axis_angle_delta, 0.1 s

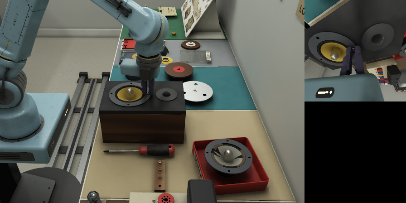R 532 -82 143, 0 0 -100, 98 -19 0, 7. Base. Camera 570 -805 641, -3 80 -60, 100 4 -1

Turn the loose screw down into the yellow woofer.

position: 0.0 -0.2 0.2; rotation: 0.00 -0.01 -1.00 28.9; gripper: 0.5
base: 0.0 0.0 0.0
